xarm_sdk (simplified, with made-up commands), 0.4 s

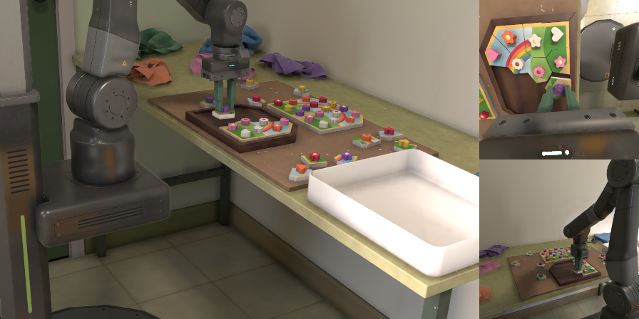R 382 1 84, 0 -1 -100, -100 -1 0, 22. Base. Camera -519 -1417 632, 52 77 -38, 84 -54 4
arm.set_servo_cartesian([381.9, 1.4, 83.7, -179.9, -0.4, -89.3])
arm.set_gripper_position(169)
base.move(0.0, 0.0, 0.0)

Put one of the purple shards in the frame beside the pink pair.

arm.set_servo_cartesian([381.4, 2.6, 81.8, -180.1, -0.3, -90.4])
arm.set_gripper_position(92)
